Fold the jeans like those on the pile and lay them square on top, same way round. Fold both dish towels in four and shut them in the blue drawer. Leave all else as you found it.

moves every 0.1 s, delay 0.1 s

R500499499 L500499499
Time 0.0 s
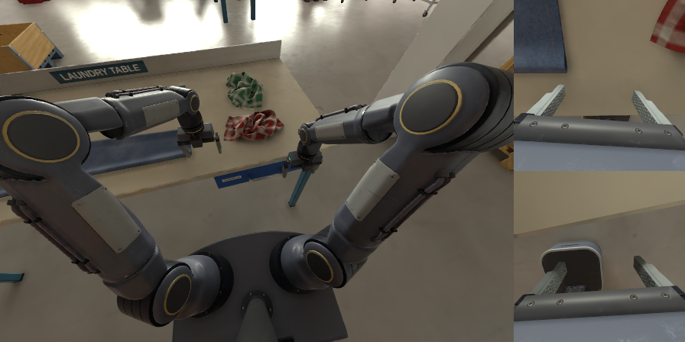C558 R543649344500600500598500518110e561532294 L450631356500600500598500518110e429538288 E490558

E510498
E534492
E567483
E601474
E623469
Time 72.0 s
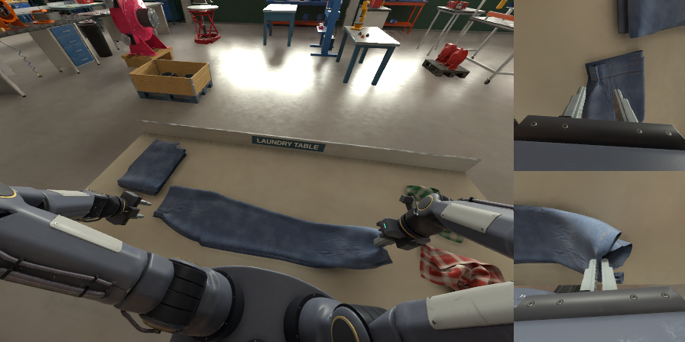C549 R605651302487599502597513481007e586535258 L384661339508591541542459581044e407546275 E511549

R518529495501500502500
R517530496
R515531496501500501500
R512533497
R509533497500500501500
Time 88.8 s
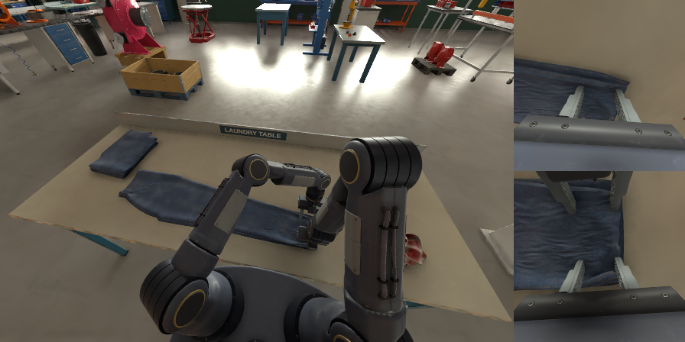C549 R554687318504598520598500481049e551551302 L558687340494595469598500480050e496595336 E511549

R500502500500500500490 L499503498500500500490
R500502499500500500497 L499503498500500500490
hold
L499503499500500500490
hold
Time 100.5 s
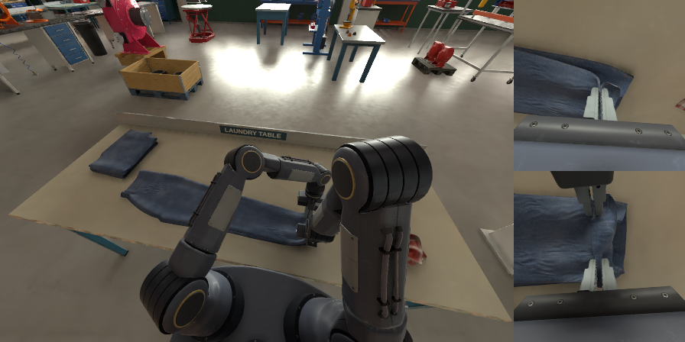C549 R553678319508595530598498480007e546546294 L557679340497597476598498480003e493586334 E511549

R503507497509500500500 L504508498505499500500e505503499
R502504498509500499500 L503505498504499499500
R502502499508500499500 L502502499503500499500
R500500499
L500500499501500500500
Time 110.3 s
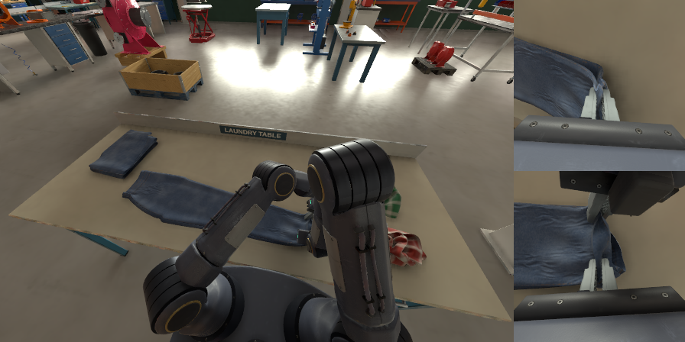C549 R553674318511591540598497481007e532543286 L557678339468595497593531482008e508583323 E511549

R489479502497500498500e491485466 L489474502495499495500
R489479502497500498500e488488466 L488475501495498495500
R487479502497500497500 L486475502495499494500
R485479502497500496500 L485476503495499493500
R483479503497501496500 L483477504496500494500
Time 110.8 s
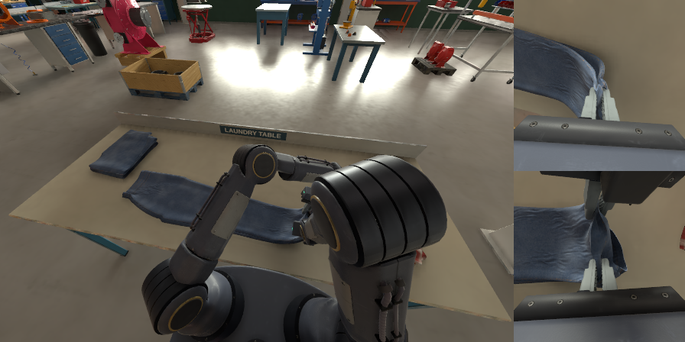C549 R547664320515593535598492481007e526537268 L551665340478597488596519481008e494573327 E511549

R482479503497501496500 L482478503496500494500
R480479503497501495500 L480478504496499494500
R478479504497500495500 L478479504495499493500
R477480504497500496500 L477480504495500493500
R477481504497500496500 L477482505496500494500
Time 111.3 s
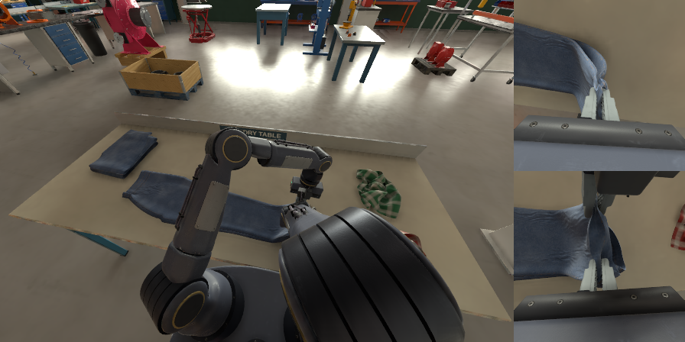C549 R537653322522593530597483481007e517538254 L541654343490598481598506481008e478564329 E511549

R481485503498500497500 L482486504497500496500
R487489502499500498500e497501496 L487490502498500497500
R494495501499501499500e501499500 L494495500
R498498500 L498498500
R500500499500500500500
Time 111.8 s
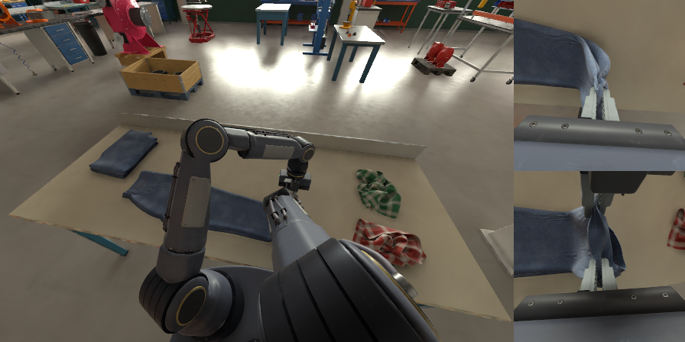C549 R530648324526593527596479481007e515539251 L534649344496597477598500481008e470562329 E511549

hold
hold
R500499499
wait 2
L501499499
hold
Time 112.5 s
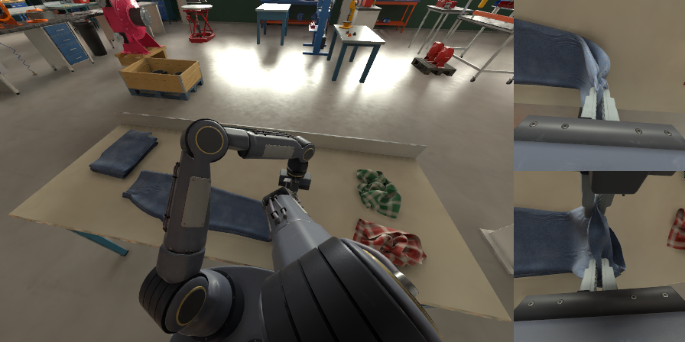C549 R530647324526593527596479481007e516539251 L534649344496597477598500481008e470562329 E511549

hold
hold
hold
Re504498503
hold
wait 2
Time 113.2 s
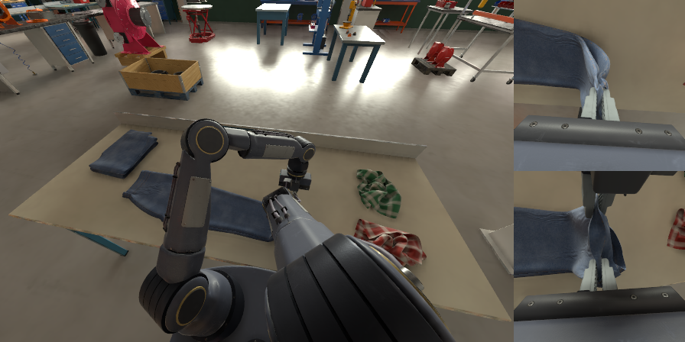C549 R530648324526593527596479481007e517538252 L534649344496597477598500481008e470562329 E511549

B500501500
B500507500
B500518500
B500531500
L496499500 B500542500
B500553500
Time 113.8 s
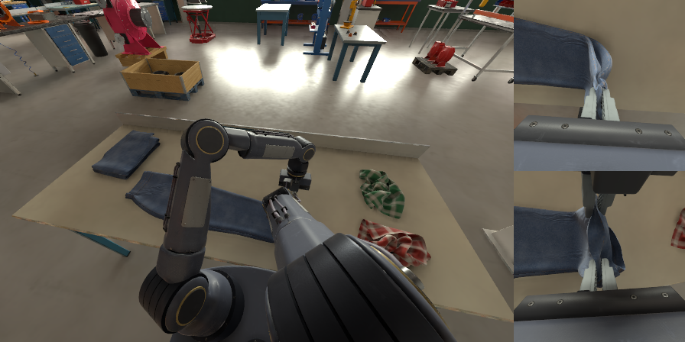C549 R530648324525593527596479481007e513538252 L534649344495597477598500481008e467562330 E511549

B500561500
B500565500
B500569500
B500569500
B500566500
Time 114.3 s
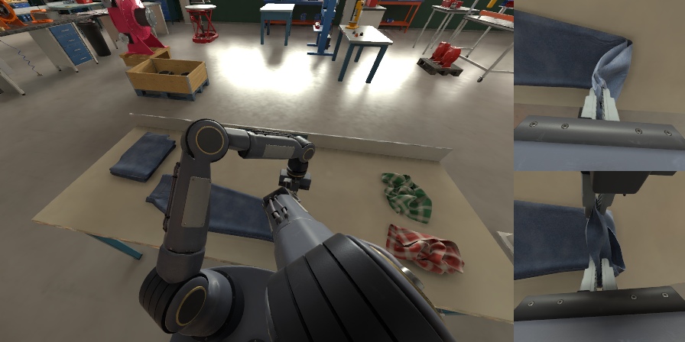C549 R530648324526593527596479481007e513538252 L534649344496597477598500481008e467562330 E511549

B500560500
B500553500
B500546500
L501499499499500500500 B500535500
B500524500
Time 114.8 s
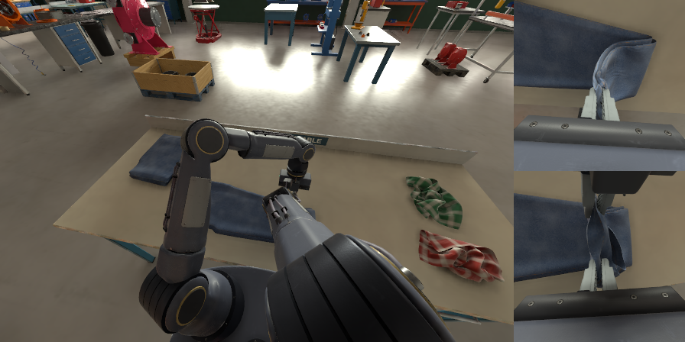C549 R530648324526593527596479481007e516538252 L534649344496597477598500481008e469562329 E511549

B500510500
hold
hold
hold
hold
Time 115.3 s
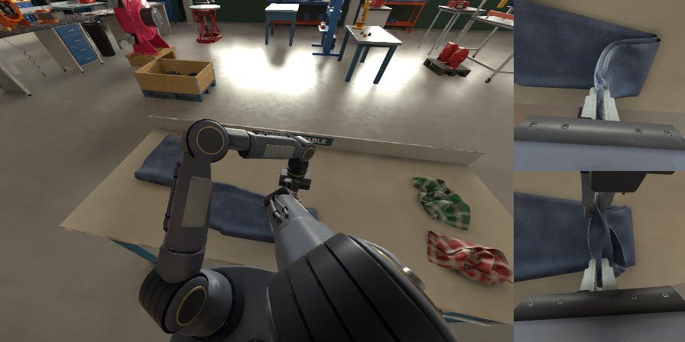C549 R530648324526593527596479481007e516538252 L534649344496597476598500481008e470562329 E511549

hold
hold
hold
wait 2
R497503500500500498500 L497503500499500498500
R493508501499500497500 L493507501499500495500
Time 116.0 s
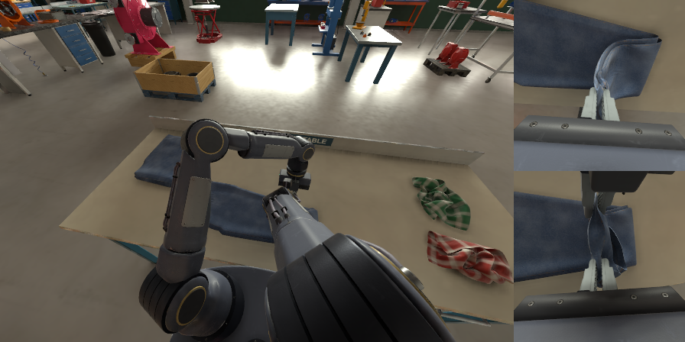C549 R530648324526593527596479481007e516539252 L534649344496597476598499481008e470562330 E511549

R489514503499500495500 L489512503498500492500
R487518503498500494500e475517513 L487515504497501490500
R487520503498500493500e473520513 L487518504496501489500
R488520503498500493500e474522512 L488518503496500489500
R489522502498501493500 L489519502496500489500
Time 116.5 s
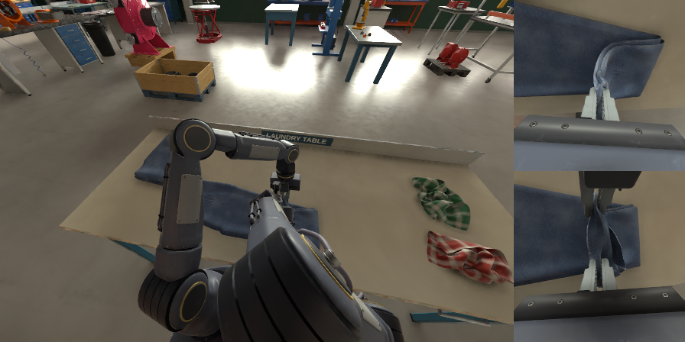C549 R524656326535590525593469482007e503548257 L529657346511595471597483481008e458566334 E511549

R490522501499501494500 L490519502497500489500
R491521501499500494500 L491520502498500489500
R492521501499499493500 L492520502498500490500
R492522501498500493500 L492521502498500491500
R493523500498500494500 L493522502498500491500
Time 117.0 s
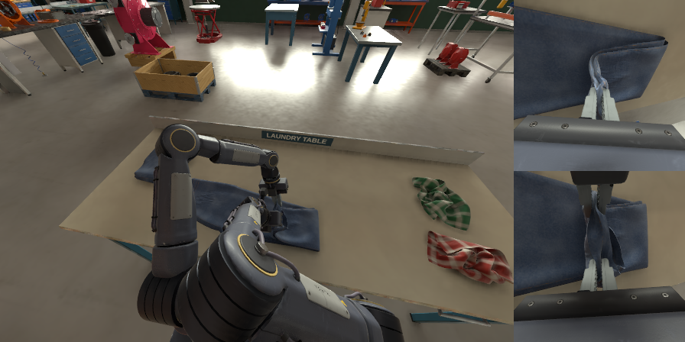C549 R520667327546586523589457482007e491561261 L524667347528590467592465482008e447574338 E511549

R494523500499500494500 L494522501498500491500
R495522500499500494500 L494522500498500491500
R496518500499500495500 L496518500499500493500
R498513499499500497500 L498513500499500495500
L500506500500500497500
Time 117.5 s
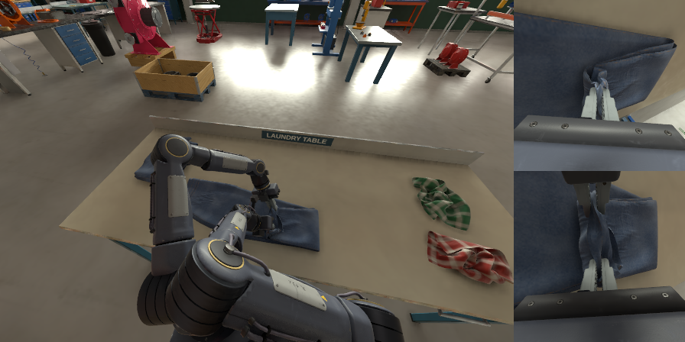C549 R517678328555581521584448484007e484573263 L521678348540584464586452483007e439584341 E511549

R501502499
hold
hold
hold
R499500499500500498500 L499500499499500499500
R497500499499501496500 L496500500499500497500
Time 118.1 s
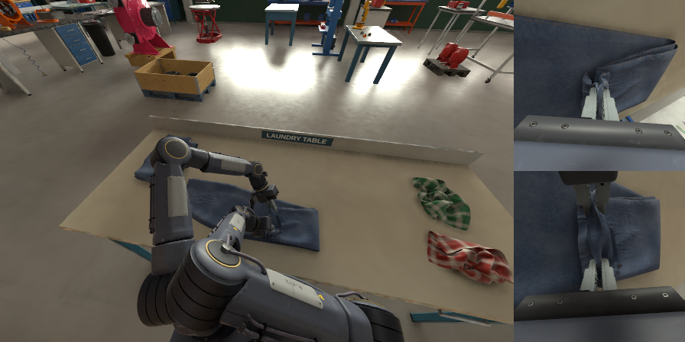C549 R516679328555581521583447484007e483574263 L520679348542583464585450483007e438585341 E511549

R494501500499501495500 L494501501499500494500
R492501500499500494500 L492501501499500492500
R492501500499500494500 L492501501498500492500
R492501500498500494500 L492500501498500493500
R494501500498500495500 L494500501499500494500e483515498
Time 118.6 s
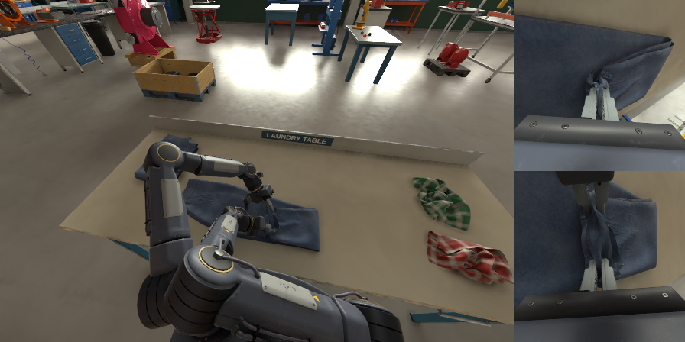C549 R513680328563575519578439484007e480580262 L517680349551577462579440485007e429591340 E511549

R496501500499500496523 L496500500499500496522
L498500500
L500500500500500499500
hold
hold
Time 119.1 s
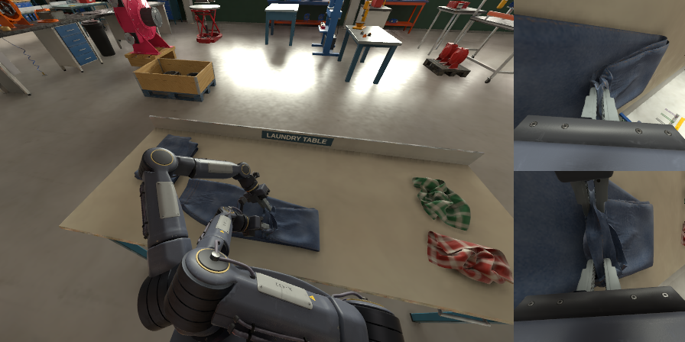C549 R511680329567572518575435485028e479583263 L515680350555574461575436485011e426595340 E511549

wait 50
R501499499
hold
hold
R500500499501500504500 L500500499501500504500
R499501500502500508500 L499500499502500508500
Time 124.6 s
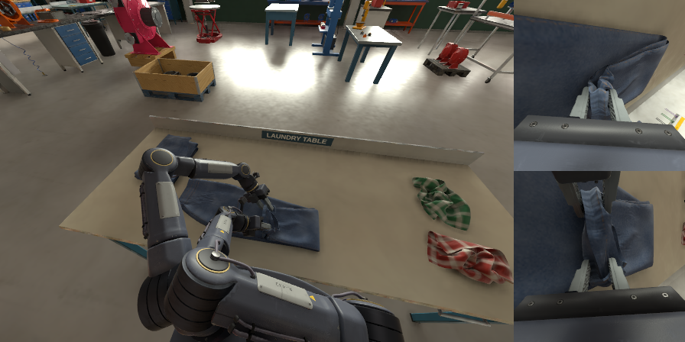C549 R511680329566573518575436485030e479582263 L515680349555574461576436485029e426594340 E511549

R498502500503500512500 L498501499503501512500
R496502500503500515500 L495502499503501515500
R494502500504500517500 L494503500503500516500
R493502501504500517500 L493502501504500516500
R490503501503500514500 L490502501503500514500
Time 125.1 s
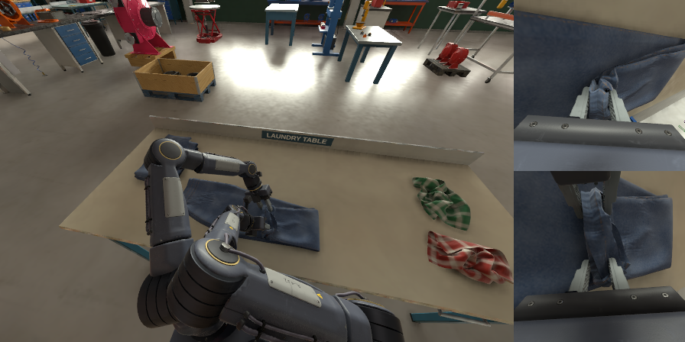C549 R509681329547585522588456482030e485571265 L513682350536586464588456482029e438583340 E511549

R488503502502500511500 L488502502503500511500
R483503503502500509500 L483503503502500509500
R479502503502500509500 L479502504502500509500
R477502504502500509500 L477502504502500509500
R479501504501500508500 L478501503502500508500
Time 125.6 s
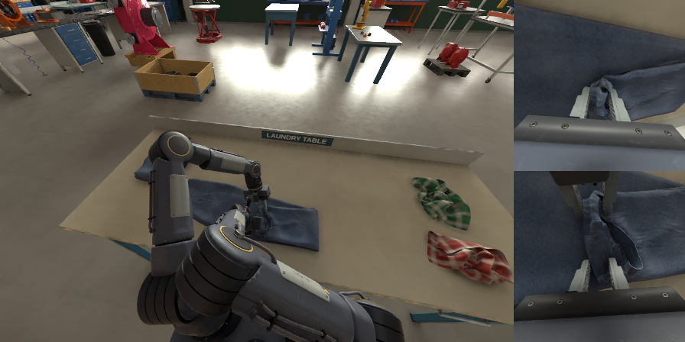C549 R500683331531592526595474481030e488568267 L504683351519593468595474481030e442577339 E511549

R479501504501500505500 L479500503501500505500
R480500503501500503500 L480500503500500503500
R480499503 L480500503e487501498
R480499503500500502500 L480499503501500501500e487500497
R482500503 L482499503501500502500e489499497
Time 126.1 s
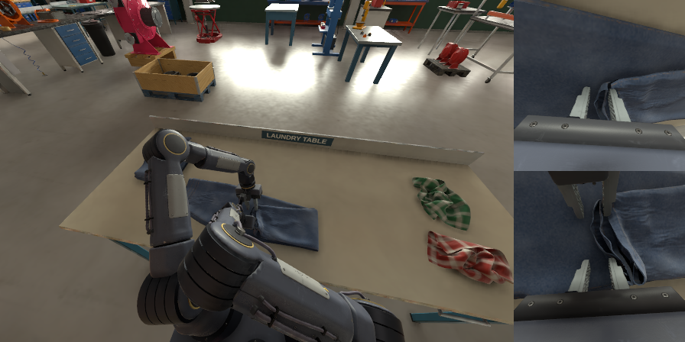C549 R489683333524593527596481480030e487569268 L493683354513594469596480481029e438576337 E511549

R484499502501500502500 L484499502500500502503e492499497
R486498502 L487498502
R488497502500500501504 L488497502500500501505
R491495502 L490494502
R492491501500500500507 L491492501500500500503
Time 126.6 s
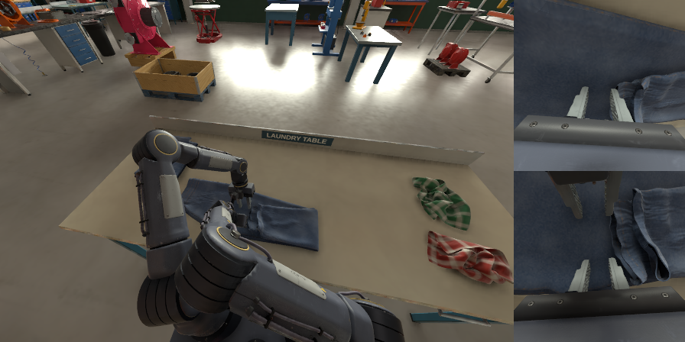C549 R481683335522594527597483480030e486571268 L486682355511595469597483481034e434574335 E511549

R491487501 L491488500
R491484501500500500503 L492484500
R493481501 L493480501
R494479500500500500503 L494479501501500500505
R495476500 L495476500
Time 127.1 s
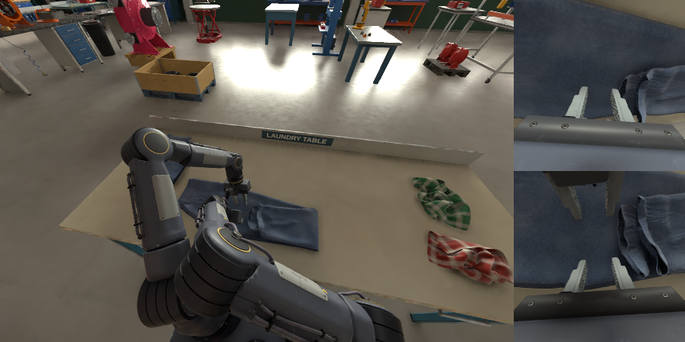C549 R477675336522594527597483480043e488568266 L481675356511595469597482481042e431569331 E511549

R496476500 L497476499
R498480500 L498480499
R500486499 L500485499
R501492499
L501497499
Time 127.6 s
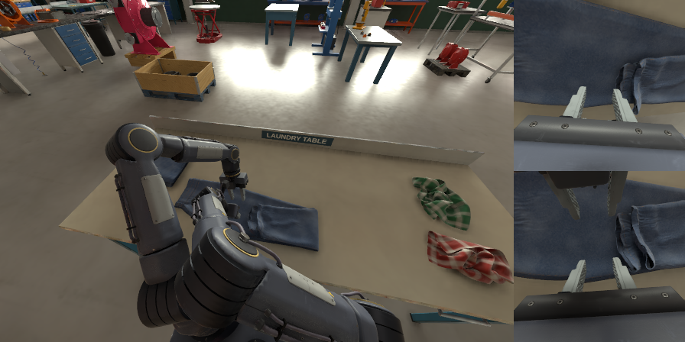C549 R476666336522594527597483480043e490563264 L479665356511595470597482481042e430564327 E511549

hold
hold
R507499496500500501497e500498497 L497498503500500500503
R514498493499500501500 L494496507501500500505
R522497490498500501500 L491494511
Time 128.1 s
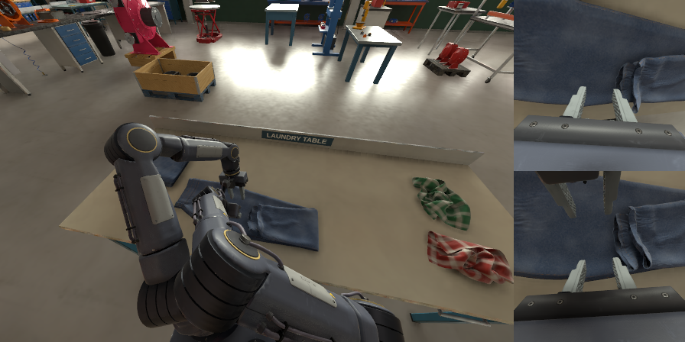C549 R478665335522594526597483480043e491562263 L478665358511595470596482481042e430564327 E511549

R526498488498500500500 L489493513502500500508
R528498487497500500485 L487493515502500500500
R528498487497500500479 L487493514502500500500
R528498489497501501500 L487494513502499500500
R528499489497501501493 L487495513502499500504
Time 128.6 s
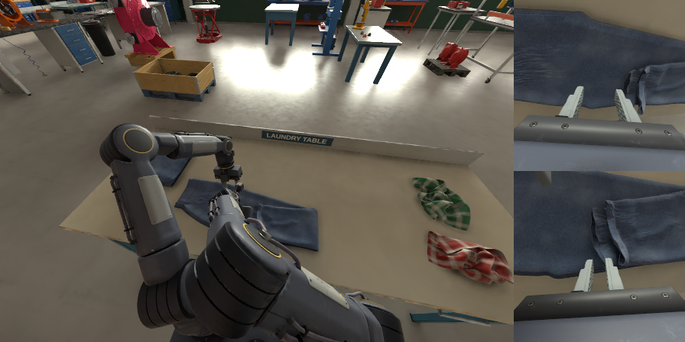C549 R492665329521595522597483481019e497555263 L472662365512596473597483481050e427564326 E511549

R527499490497501501500 L488495512502500500500
R527500490497500500497 L488496511502500500503
R528501491497501499500 L488496511502500500500
R530504491497501498500 L486497511501500500503e494506501
R531508491497501497500 L486497511e494507502
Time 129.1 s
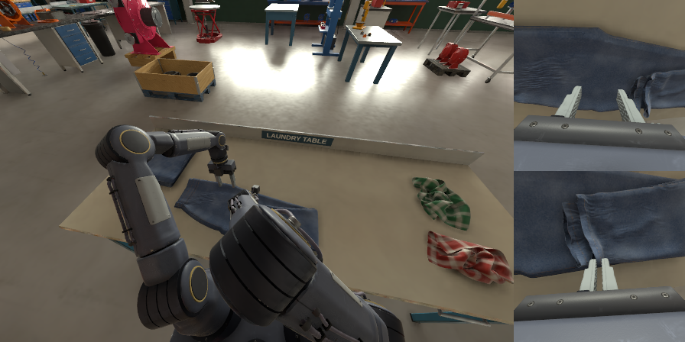C549 R506665325521596516596482481008e504550266 L465660372512596476597483480060e425565326 E511549

R531513491497500497492 L486497511500500500504e495506502
R529516492497500497500 L487497510e497505502
R526519493497501497500 L489498507e497504501
R516520494496501498500 L493499504
R509522495496501498500 L497498502
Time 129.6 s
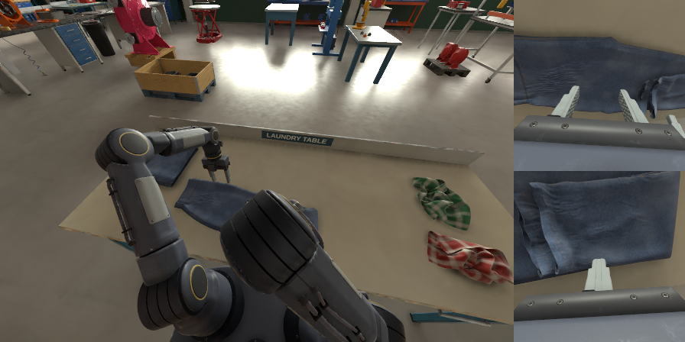C549 R519674322526596510595476481000e504552273 L458659376512596476596483480064e423568326 E511549

R500525498496501500500 L499499501
R492525499496501501500
R485518501497501501500
R480508503
R474502504
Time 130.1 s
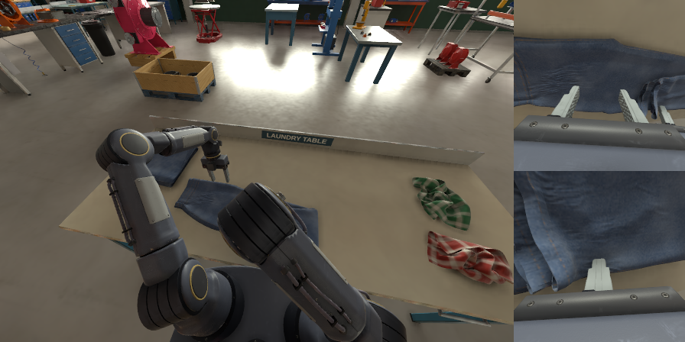C549 R514684322527596504595475481000e500560280 L458659377512596476596483480064e423568326 E511549

R470501505500500500500
R469501506
R469501506
R470501505
R470501505
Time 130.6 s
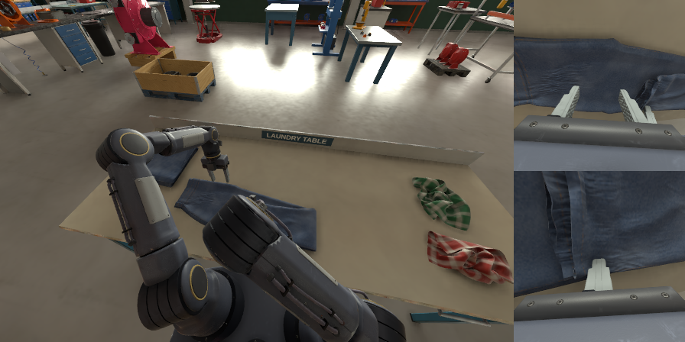C549 R498685325527596504595474481000e494566277 L458659377512596476597483480064e423568327 E511549

R471501505
R474500505501500501510
R477498505502499502500
R479494505504499502519
R482486505505499503500
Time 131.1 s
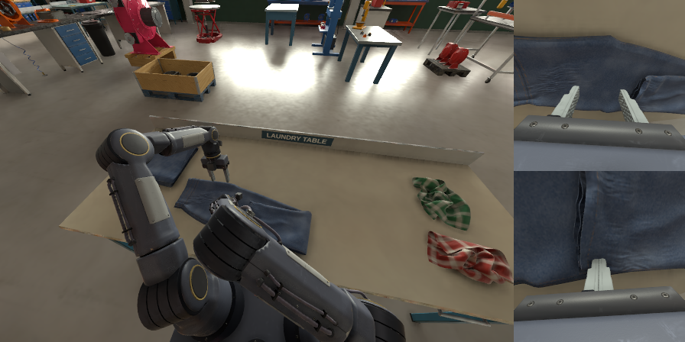C549 R485684328526596507595476481014e490569275 L458659377512596476596483480064e423568326 E511549

R484479506506499503515
R487472507506499503500e501488484
R488469506506499502504
R491472504504499502500
R495479503503499502500
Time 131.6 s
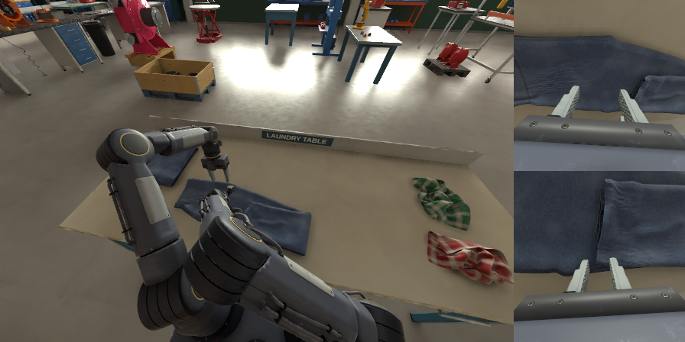C549 R478671332521596516596482481033e491564268 L458659377512596476596483480064e423568327 E511549

R499489502
hold
hold
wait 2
L501498498
hold
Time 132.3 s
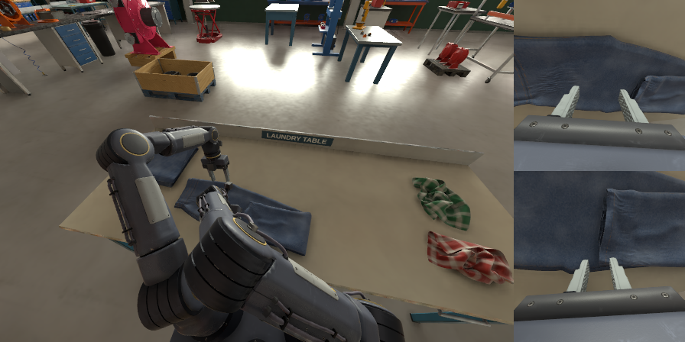C549 R477668332520596517597483481033e492562267 L458659377512596476596483480064e423568326 E511549

R501499498
hold
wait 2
R510499498500500501500 L500502497502499501500
R520498497499500502500 L499505495504499502500
R530496496498500504500 L498508493505500503500
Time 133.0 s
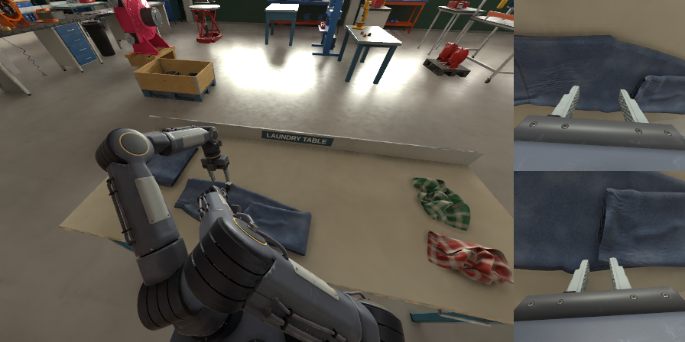C549 R480668332520597517597484481033e494560268 L458660376512597477597484481064e423567325 E511549

R536496495498501505500 L498511492506500504500
R540497494498501506500 L497512492507499504500
R539498493498501506500 L497512492508499503500
R538498493497500505500 L497513492507499503500
R537498494497500505500 L497513492507499504500
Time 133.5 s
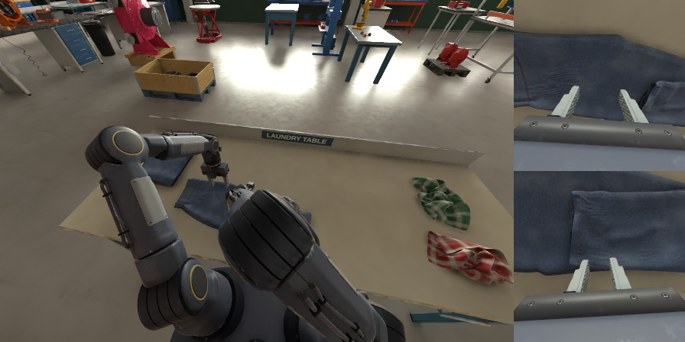C549 R498667330510599513598492481033e509549274 L456666373506599489598492480064e423563322 E511549

R535499494498500505500 L497513493507500504500
R535500494498501505500 L496513492507500504500
R534502493497501504500 L496514492505500503500
R534504493496500503500 L497514492504499502500
R532510494496500502500 L497515492
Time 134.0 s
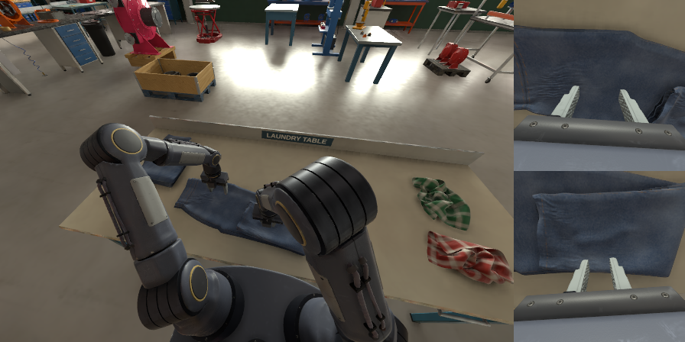C549 R516668327502600508598500480033e525543281 L454674369500600499598500481064e424561322 E511549

R531517494497500501500 L497514492
R531524493497500500500 L497515492
R529527493496500500500 L497515492
R523524494 L498513493e496508504
R517517496498500501500 L499509495e496507503
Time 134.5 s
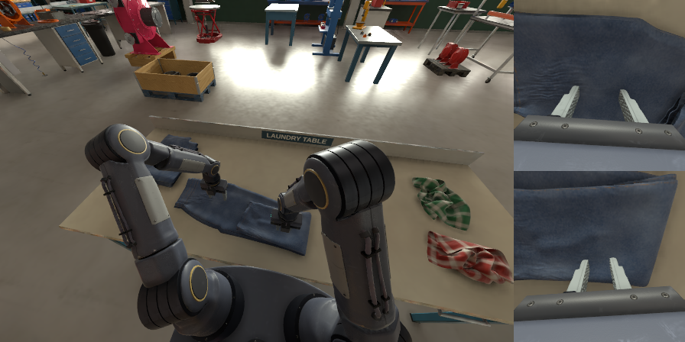C549 R531678324501600501598500480033e534548294 L452682366499600500598501481064e424564324 E511549

R509508497 Le498504502
L500500498
R501500499
hold
hold
R500500499
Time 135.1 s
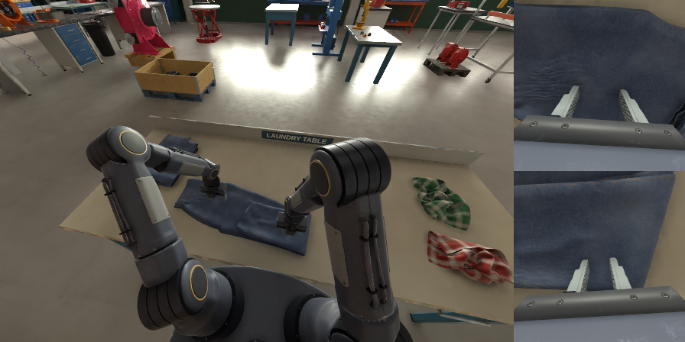C549 R534682324500600500598500481033e536550297 L452684365499600500598501481064e423565324 E511549

L501500499
R500501499 L500501499
R501501499 L500501499
R501501499 L500501499
R501501499 L501501499
L501501499
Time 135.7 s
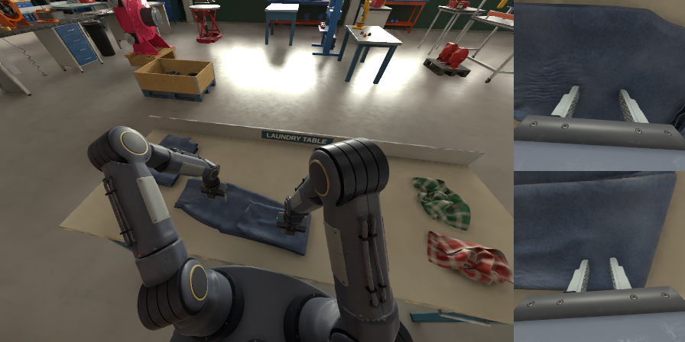C549 R534682324500600500598500481033e536550297 L452685365499600500598501481064e423565324 E511549

R501501499
R505501499 L501500499
R509501499 L501501499
R512501499
R512501499
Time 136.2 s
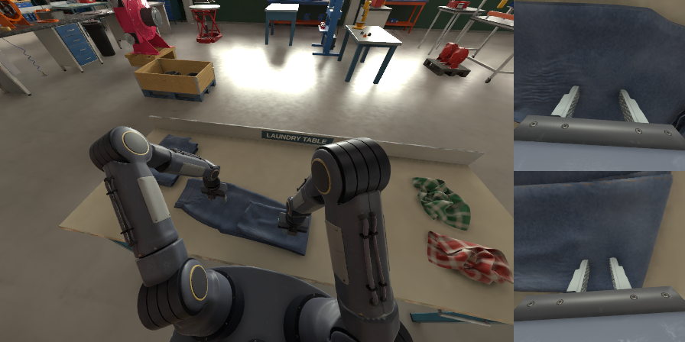C549 R537683324500600500598500481033e539550298 L452686365499600500598501481064e423566325 E511549

R512501499 L500500499
R512500499 L500501499
R512500499
R511501498 L501501500
R512501498
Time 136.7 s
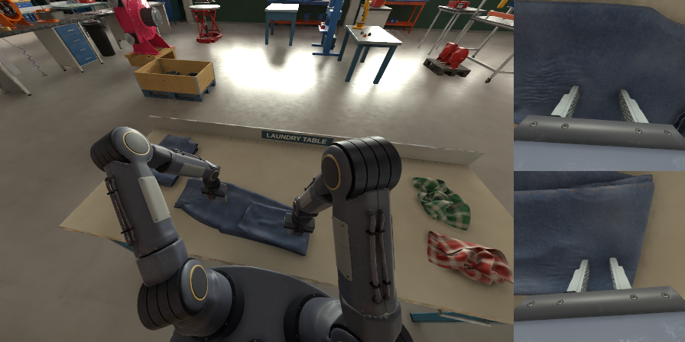C549 R543684324500600500598500481033e543551300 L452686365499600500598501481064e423566325 E511549

R512501499 L501501499
R512501499
R512501499 L500501499
R512501499 L500501499
R512501499
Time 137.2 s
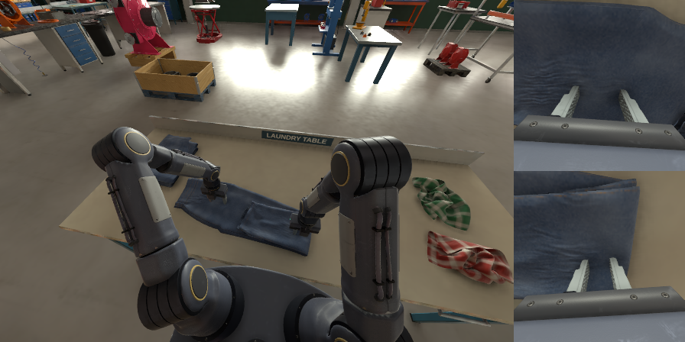C549 R548684324500600501598500481033e548551301 L452687365500600500598501481064e423567326 E511549

R512501499
R511500499
R507500499
hold
hold
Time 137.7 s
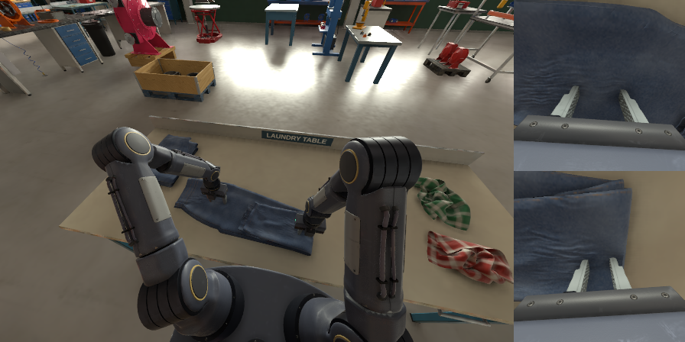C549 R552685324500600501598500481033e551551301 L452687365500600500598501481064e423567326 E511549

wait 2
R501501499 L501501499
hold
R501501499
L500501499
R501501499
hold
R500501499
hold
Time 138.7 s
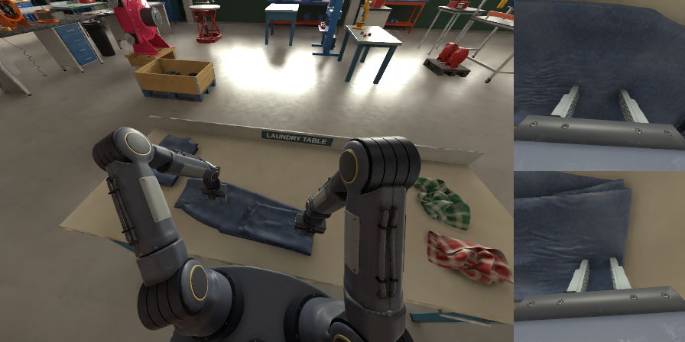C549 R552685324500600501598500481033e551551302 L452687365500600500598500481064e423567326 E511549

R501501499 L501502499
hold
R501502499 L500501499
R502501499
R505501499
R508501498
R509501498
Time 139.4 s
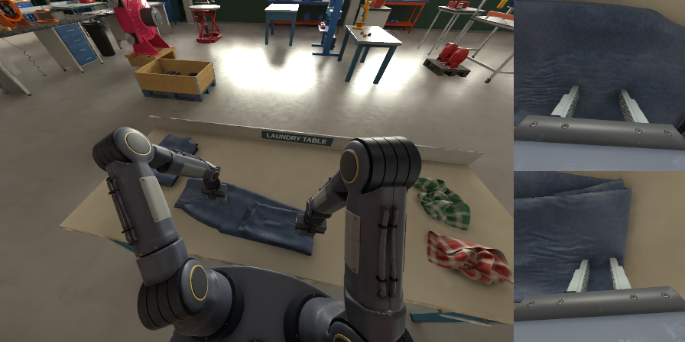C549 R554685324500600501598500481033e552551302 L452687365500600500598500481064e423567326 E511549

R509501499
R509502499
R509501499
R510501499
R509502499
